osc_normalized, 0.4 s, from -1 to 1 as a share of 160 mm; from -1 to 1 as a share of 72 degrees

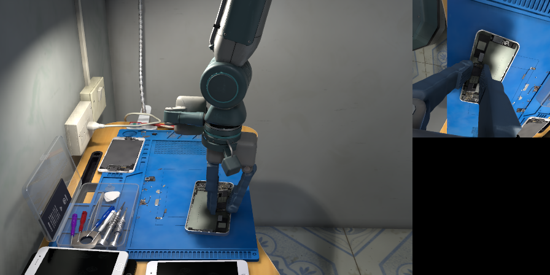R 124 521 17, 1 5 -100, 7 100 5, 18. Camera -560 527 527, 88 2 -47, 2 -100 1

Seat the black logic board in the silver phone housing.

[-0.003, 0.002, 0.001, 0.000, 0.000, 0.000, 0.38]
